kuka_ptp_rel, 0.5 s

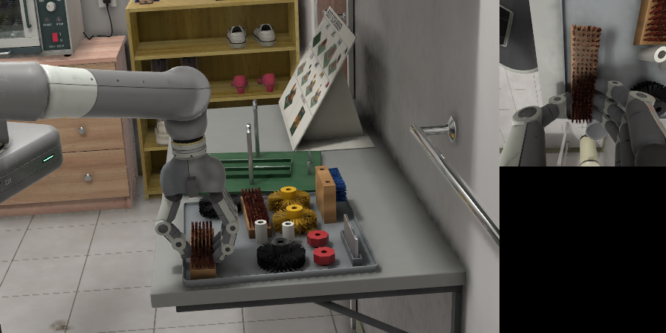R joints 58 74 83 122 -107 88 12, 514 33 46, 4 2 -100, 91 42 4, 32, tips 0 -29 175, 30 27 177, 0 27 178, -30 27 178. Torso joints 720. Camera 1124 -1166 690, -37 86 -35, 93 37 -5

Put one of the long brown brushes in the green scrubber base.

PTP_REL {A1 0.25, A2 -0.97, A3 1.08, A4 -0.08, A5 1.22, A6 0.54, A7 -0.58}
GRIP(17.4)
SET_thumb({thumb_x 0.0, thumb_y 1.5, thumb_z -0.2})
SET_index({index_x 0.0, index_y -2.5, index_z -0.2})
SET_middle({middle_x 0.0, middle_y -2.9, middle_z 0.4})
SET_ring({ring_x 0.0, ring_y -2.8, ring_z -0.3})
